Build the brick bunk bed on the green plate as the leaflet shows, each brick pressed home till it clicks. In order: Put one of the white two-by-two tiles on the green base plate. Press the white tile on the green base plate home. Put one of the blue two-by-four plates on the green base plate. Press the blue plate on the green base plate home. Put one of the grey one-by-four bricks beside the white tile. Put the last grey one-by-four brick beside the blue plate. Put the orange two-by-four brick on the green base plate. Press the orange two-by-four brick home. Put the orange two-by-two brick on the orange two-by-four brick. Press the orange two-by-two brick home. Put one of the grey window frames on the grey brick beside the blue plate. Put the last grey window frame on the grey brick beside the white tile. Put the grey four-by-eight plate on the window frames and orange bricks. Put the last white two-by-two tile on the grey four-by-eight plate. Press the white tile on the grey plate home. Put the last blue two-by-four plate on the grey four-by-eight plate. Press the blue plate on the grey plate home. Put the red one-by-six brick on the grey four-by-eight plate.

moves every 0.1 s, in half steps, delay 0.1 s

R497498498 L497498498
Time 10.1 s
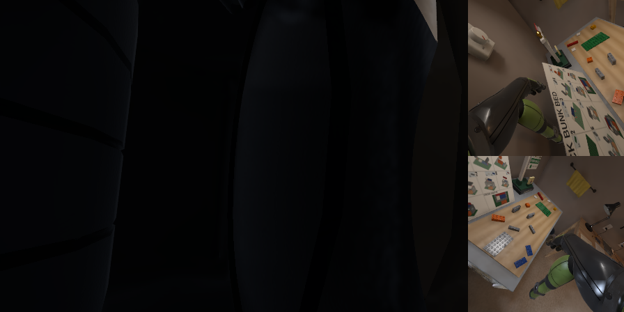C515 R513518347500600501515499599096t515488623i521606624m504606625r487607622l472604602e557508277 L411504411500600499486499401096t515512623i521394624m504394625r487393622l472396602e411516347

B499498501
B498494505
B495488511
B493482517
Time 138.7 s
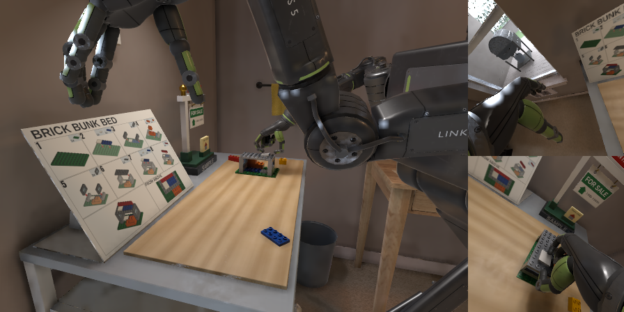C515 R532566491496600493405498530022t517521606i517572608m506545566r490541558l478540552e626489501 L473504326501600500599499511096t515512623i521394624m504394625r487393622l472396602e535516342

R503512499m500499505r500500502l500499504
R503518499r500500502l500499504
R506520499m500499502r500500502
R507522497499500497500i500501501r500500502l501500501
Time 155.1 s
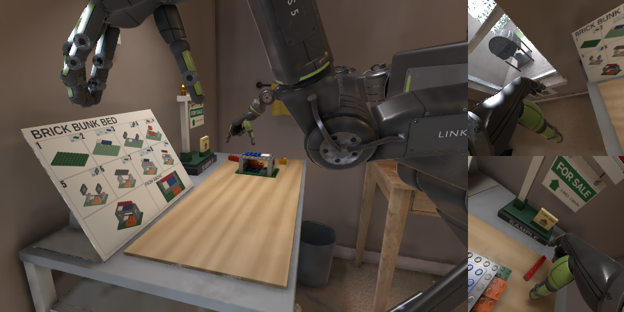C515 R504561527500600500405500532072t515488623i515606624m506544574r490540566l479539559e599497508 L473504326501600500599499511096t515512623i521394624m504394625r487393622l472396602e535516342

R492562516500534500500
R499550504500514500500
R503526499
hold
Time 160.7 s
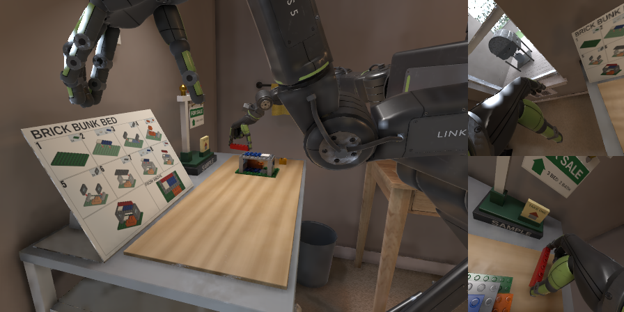C515 R504562526500600500418500558065t515491624i515598626m506544568r490540560l479540554e598498508 L473504326501600500599499511096t515512623i521394624m504394625r487393622l472396602e535516342

R544464387500476500500
R546480381500474500500m500500497l500501498
R546492384498474499500r499501498
R543496392498474499500e528494494
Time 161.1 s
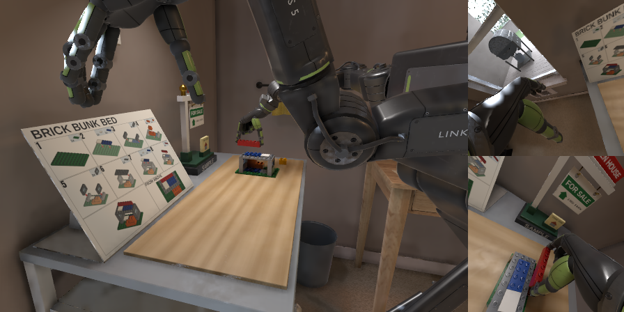C515 R513555502499600501409499542065t515491624i515598626m506544564r490541557l479541552e609494507 L473504326501600500599499511096t515512623i521394624m504394625r487393622l472396602e535516342

R532508420498482499500e514502497
R517522456498490499500i500473502m500501499r500502499
R508518481
hold
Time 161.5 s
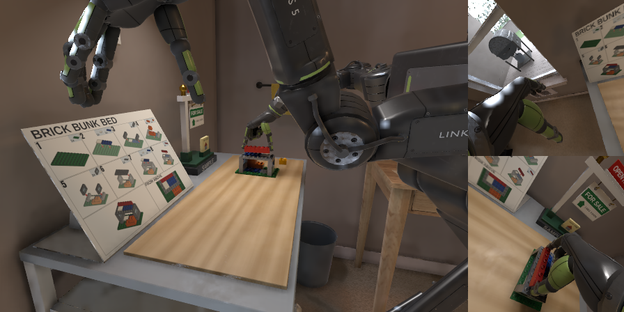C515 R518557488500600501405500532065t515491624i515598626m506544563r490542556l478541551e612493506 L473504326501600500599499511096t515512623i521394624m504394625r487393622l472396602e535516342

hold
R501498498
hold
R498500499
R496504499
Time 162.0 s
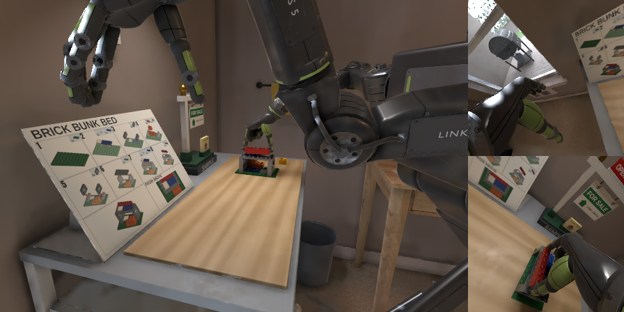C515 R519559488500600500405500531065t515491624i515598626m506545562r490543556l478541551e612493506 L473504326501600500599499511096t515512623i521394624m504394625r487393622l472396602e535516342

R494506501
R497506501
R500508500
R501508498
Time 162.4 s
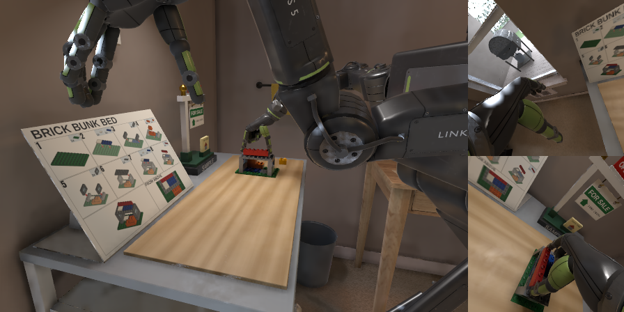C515 R517560488500600500405500531065t515491624i515598626m506545562r490543556l478541551e611493506 L473504326501600500599499511096t515512623i521394624m504394625r487393622l472396602e535516342

R501504498
R501500498
hold
R502500497t500539501i502474502l500501500
R504500498
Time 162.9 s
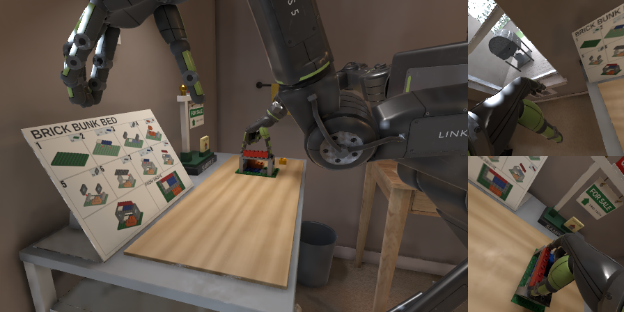C515 R517562488500600500405500531065t515491624i515598626m506545562r490543556l478541551e610494506 L473504326501600500599499511096t515512623i521394624m504394625r487393622l472396602e535516342

hold
R503500499
hold
R502504497
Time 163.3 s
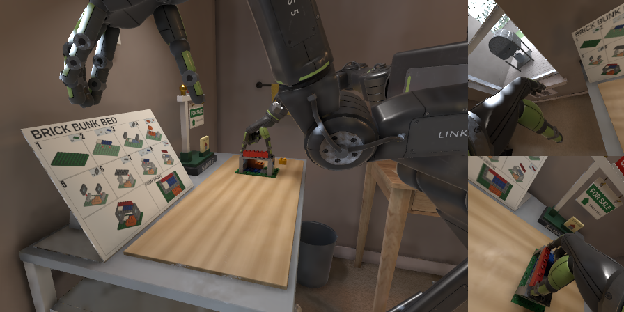C515 R517562489500600500405500531065t515492624i516598626m506545562r490543556l478542551e610493506 L473504326501600500599499511096t515512623i521394624m504394625r487393622l472396602e535516342

R504510498
R504514498
R506516499
R507520497
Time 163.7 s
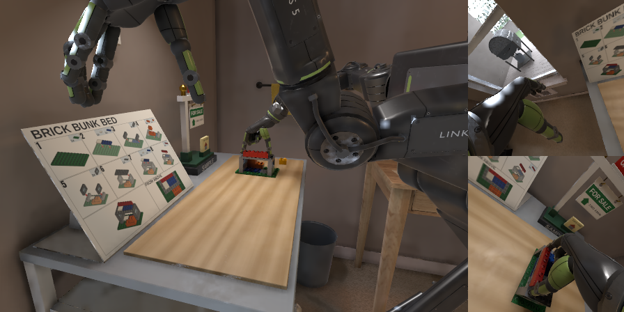C515 R517562488499600500405499531065t515492624i515598626m506545562r490543556l478542551e610493506 L473504326501600500599499511096t515512623i521394624m504394625r487393622l472396602e535516342

R508522498
R508524498
R509528497t501537501i501469502
R509532497
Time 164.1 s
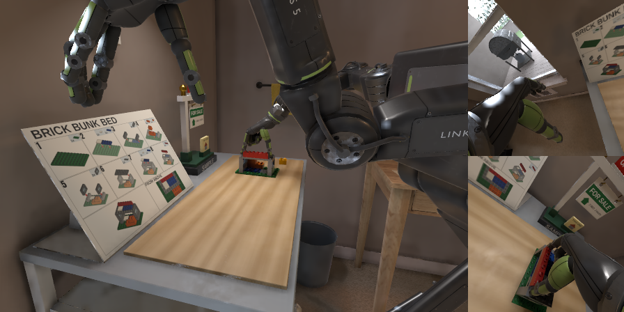C515 R517563488498600501405498531065t514492624i515599626m506545562r490543556l478542551e610493506 L473504326501600500599499511096t515512623i521394624m504394625r487393622l472396602e535516342

R511536498
R511538498
R500500500500500500500
R500498500499500497500
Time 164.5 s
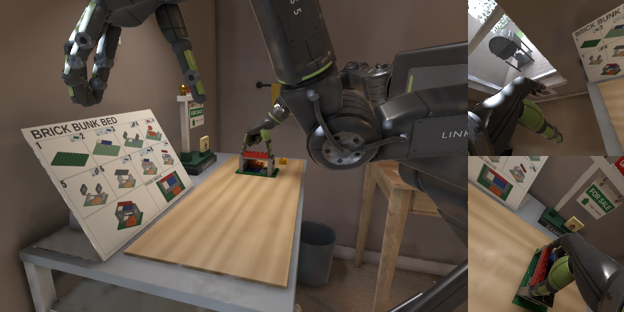C515 R517563488497600501405497531065t514492623i514600625m506545562r490543556l478542551e610493506 L473504326501600500599499511096t515512623i521394624m504394625r487393622l472396602e535516342

hold
R501502498499500497500
hold
hold
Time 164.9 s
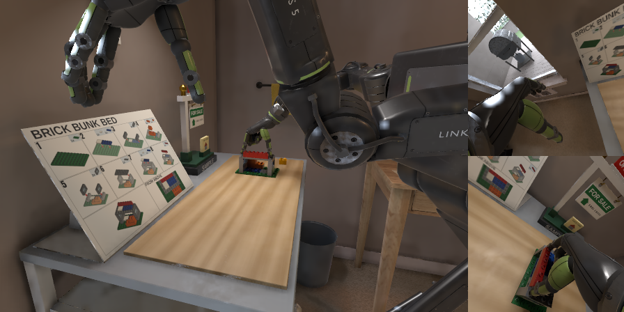C515 R517563488497600500405497531065t515491623i515598626m506545562r490543556l478542551e611493506 L473504326501600500599499511096t515512623i521394624m504394625r487393622l472396602e535516342

R503500499499500494500t501528503i501478503
R503496499t500509502i500493502
Rt500499500i500501500
R502494497t500497500i500503499
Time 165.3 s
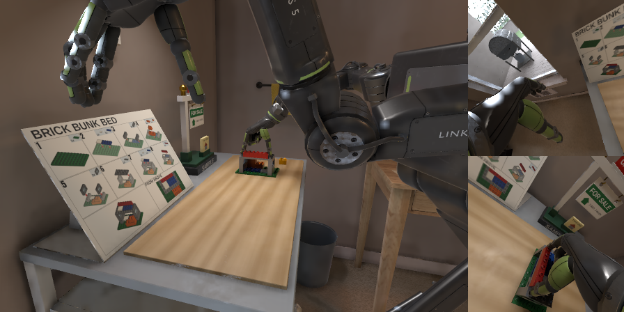C515 R517563489499600500405499531066t514490623i515598626m506545562r490543556l478542551e610493506 L473504326501600500599499511096t515512623i521394624m504394625r487393622l472396602e535516342

R504474498t501497499i500503499
R506450502499500497500
R514426507t500497499i500504499m500500501r500499501l500500501
R520408513t500499500i500505498m500499505r500498504l501498503
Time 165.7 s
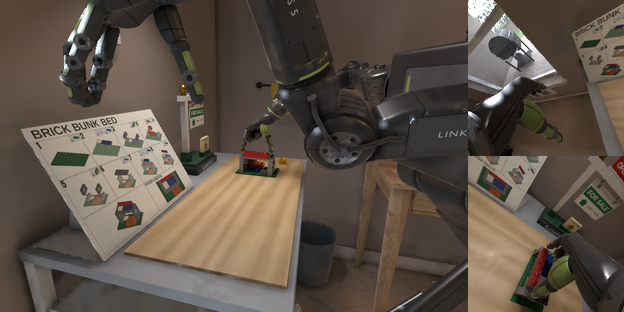C515 R518558489501600500405501531070t515487622i515599626m506545562r490543556l478542551e612492506 L473504326501600500599499511096t515512623i521394624m504394625r487393622l472396602e535516342

R522408514499500497500t500501500i500505498m500498507r500499503l501497504
R520418513t500502501i500504499m500498508r500498506l500499504e525500495
R516436508m500500506r500499504l500499502
R511454505i500505498m500500505r500500504l500500502
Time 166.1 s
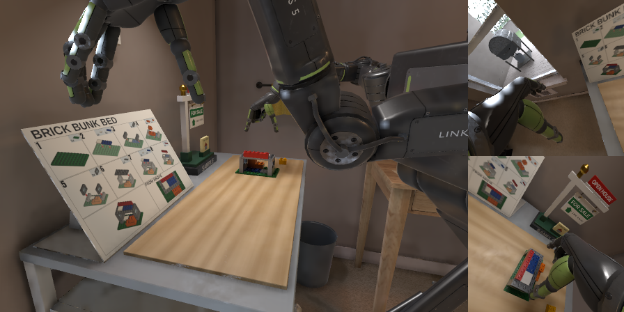C515 R522539492502600499405502531070t515487622i515601625m506543569r490541560l478540555e618490504 L473504326501600500599499511096t515512623i521394624m504394625r487393622l472396602e535516342

R505476503r500500503
R502490501l501500502
Rr500500502
Rr500500502l500500502
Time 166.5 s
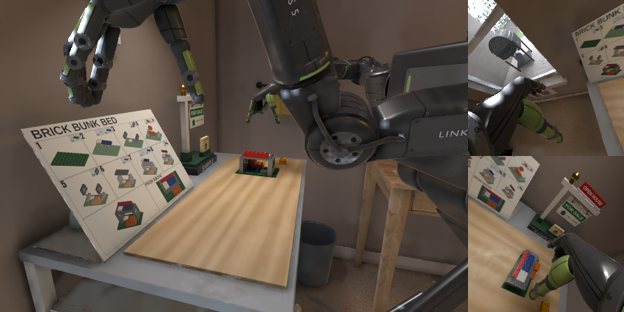C515 R523533493502600499405503532070t515487623i515602625m506543574r490541564l478540557e620490504 L473504326501600500599499511096t515512623i521394624m504394625r487393622l472396602e535516342

Rl500500502
R502498497
hold
hold
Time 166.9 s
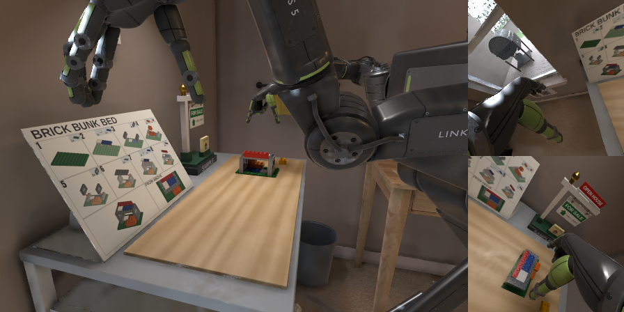C515 R523533493502600499405503532070t515487623i515601625m506543574r490541566l478539559e620490504 L473504326501600500599499511096t515512623i521394624m504394625r487393622l472396602e535516342

hold
hold
hold
hold
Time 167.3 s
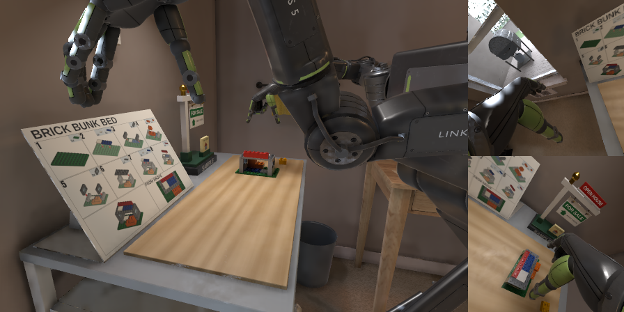C515 R523533493502600499405503532070t515487623i515601625m506543574r490541566l478540560e620490504 L473504326501600500599499511096t515512623i521394624m504394625r487393622l472396602e535516342

done
